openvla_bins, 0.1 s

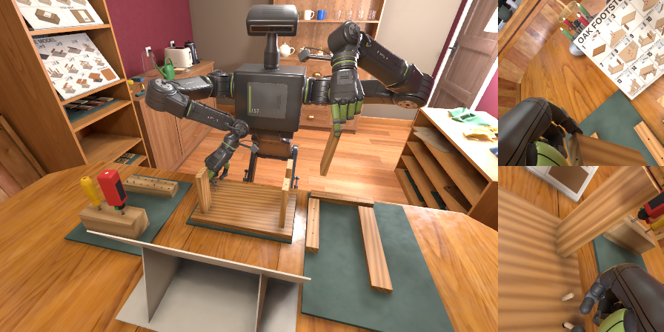R -123 60 939, -13 78 61, -69 37 -63, 5, tips 18 32 107, 18 62 108, 6 43 73, -10 40 63, -22 40 57. L 233 -105 638, 14 84 53, 24 -55 80, 37, tips 14 -10 125, 15 -82 125, 6 -44 67, -10 -41 59, -22 -41 53. Base. Camera 1397, 0 -83 -56

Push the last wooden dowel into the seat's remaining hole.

132 125 131 134 135 120 14 128 128 128 128 128 128 128 128 128 128 128 128 128 128 128 128 128 128 128 128 128 59 128 128 128 128 128 128 128 128 128 128 128 128 128 128 128 128 128 128
